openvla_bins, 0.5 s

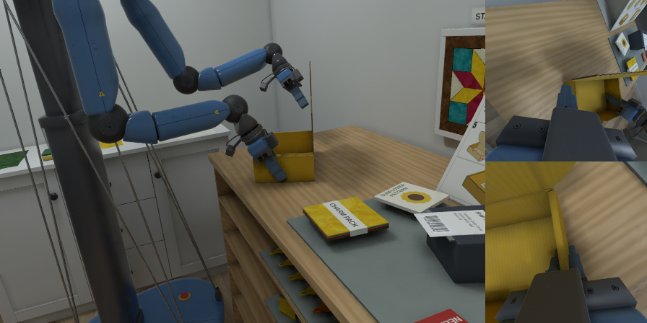R 107 36 1047, 58 79 19, -17 35 -92, 14. L 209 -199 1288, 46 84 -27, -43 -6 -90, 0. Base. Camera 419, -10 -94 -33

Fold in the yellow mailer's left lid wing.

128 128 128 128 128 128 35 148 119 122 111 140 134 0 128 128 128
